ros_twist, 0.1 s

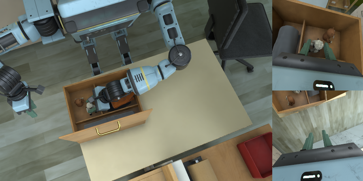R 415 -394 1081, 26 0 -96, 96 -4 26, 30. L 400 -195 865, -9 -66 -75, -99 11 3, 44. Base. Camera 786 -108 2017, -32 13 -94, 34 94 1

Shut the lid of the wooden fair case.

right_twist: {linear: {x: 0.000, y: 0.000, z: 0.000}, angular: {x: 0.00, y: 0.00, z: 0.00}}
right_gripper: {position: 0.030}
left_twist: {linear: {x: 0.010, y: 0.028, z: 0.040}, angular: {x: 0.00, y: 0.00, z: 0.00}}
left_gripper: {position: 0.044}
cmd_vel: {linear: {x: 0.000, y: 0.000}, angular: {z: 0.00}}
